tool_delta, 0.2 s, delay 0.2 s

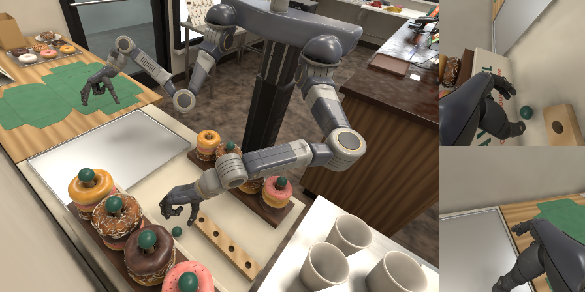R -415 538 781, 11 87 -49, -98 0 -20, 96, tips 15 -12 123, 24 106 124, 7 107 126, -10 41 66, -22 39 59. L -60 623 348, -13 93 -35, 94 0 -34, 52, tips 15 -13 125, 24 -80 126, 6 -80 125, -10 -40 66, -21 -39 59. Base. Camera 689, 6 68 73, 100 -9 0

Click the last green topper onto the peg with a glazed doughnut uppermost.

R500500500t500500500i500500500m500500500r500500499l500500500 L500499516500499500489t500495500i500506500m500505500r500500499l500500500 B500500500
